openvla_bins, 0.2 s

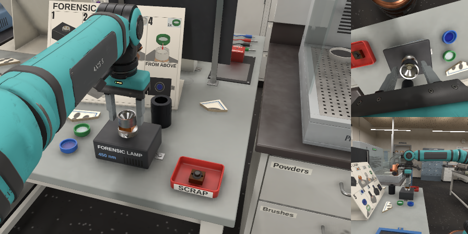R -117 0 789, -2 82 57, -96 -17 21, 59. Camera 561, 2 -82 -57

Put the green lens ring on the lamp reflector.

127 115 120 128 128 128 138
